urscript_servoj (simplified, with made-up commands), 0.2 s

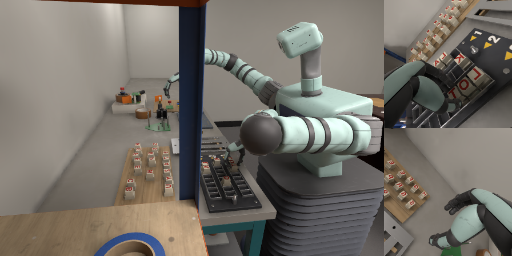R joints 126 90 -89 108 114 -83 69, 563 -279 241, -1 0 -100, 100 5 -1, 52, tips 13 7 105, 18 71 106, 3 72 105. L joints 108 37 -85 140 100 -122 169, 366 14 42, -3 -3 -100, -100 1 3, 23, tips 13 -21 104, 18 -56 106, 4 -57 105. Torso joints 138. Base. Camera 637 689 470, -14 -92 -37, -99 15 2
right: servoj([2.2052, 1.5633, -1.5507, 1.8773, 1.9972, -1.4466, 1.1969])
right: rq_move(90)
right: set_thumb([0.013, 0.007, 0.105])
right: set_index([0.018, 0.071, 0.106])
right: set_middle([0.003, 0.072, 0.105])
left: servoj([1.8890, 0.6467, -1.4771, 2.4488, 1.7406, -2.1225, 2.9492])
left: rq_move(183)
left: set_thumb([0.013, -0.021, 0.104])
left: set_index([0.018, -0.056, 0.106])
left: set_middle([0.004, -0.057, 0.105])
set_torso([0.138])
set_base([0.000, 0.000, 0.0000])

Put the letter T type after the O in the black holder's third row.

right: servoj([2.1397, 1.4193, -1.6036, 1.7802, 1.8782, -1.2951, 1.1687])
right: rq_move(128)
right: set_thumb([0.013, 0.016, 0.104])
right: set_index([0.018, 0.066, 0.106])
right: set_middle([0.003, 0.065, 0.105])
left: servoj([1.9167, 0.6727, -1.4304, 2.4564, 1.8044, -2.1282, 2.9327])
left: rq_move(150)
left: set_thumb([0.013, -0.016, 0.104])
left: set_index([0.018, -0.062, 0.106])
left: set_middle([0.004, -0.063, 0.105])
set_base([0.000, 0.000, 0.0001])
